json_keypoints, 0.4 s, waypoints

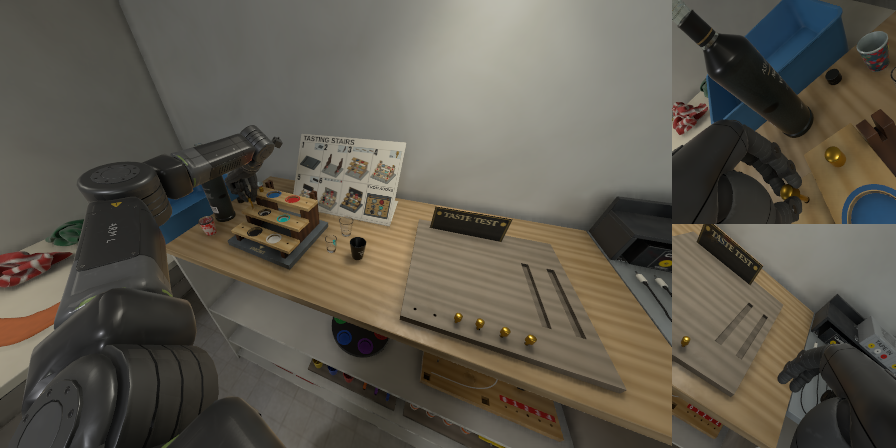R 400 -300 234, 9 2 -100, 96 26 9, 72, tips 15 3 125, 24 90 126, 6 90 125, -10 40 66, -21 39 59. L 429 693 140, 0 0 -100, 17 -99 0, 6, tips 15 -35 124, 24 -55 125, 6 -57 125, -10 -43 56, -22 -42 51. Base. Head 37 34. Camera 85 54 511, 63 50 -60, 60 -80 -3
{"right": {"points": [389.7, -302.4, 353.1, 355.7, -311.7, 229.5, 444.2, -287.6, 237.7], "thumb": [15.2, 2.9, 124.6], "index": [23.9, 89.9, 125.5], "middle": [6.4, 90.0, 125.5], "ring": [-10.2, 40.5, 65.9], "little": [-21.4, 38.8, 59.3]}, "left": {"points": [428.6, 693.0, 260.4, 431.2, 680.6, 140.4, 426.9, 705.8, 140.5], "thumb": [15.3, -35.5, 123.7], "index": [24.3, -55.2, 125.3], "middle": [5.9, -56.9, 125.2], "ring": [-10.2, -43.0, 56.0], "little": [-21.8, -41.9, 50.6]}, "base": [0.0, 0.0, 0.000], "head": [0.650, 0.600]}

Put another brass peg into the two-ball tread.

{"right": {"points": [389.9, -303.1, 353.1, 355.4, -311.9, 229.6, 444.1, -288.5, 237.5], "thumb": [15.3, 2.9, 124.6], "index": [23.8, 90.1, 125.5], "middle": [6.3, 90.2, 125.5], "ring": [-10.3, 40.6, 65.2], "little": [-21.6, 38.7, 58.7]}, "left": {"points": [427.4, 693.4, 254.6, 429.4, 683.7, 134.6, 426.2, 703.4, 134.6], "thumb": [16.6, -47.6, 119.6], "index": [22.3, -47.4, 122.4], "middle": [5.3, -50.2, 122.2], "ring": [-10.6, -42.6, 55.6], "little": [-21.4, -41.9, 50.5]}, "base": [0.0, -0.4, -0.001]}
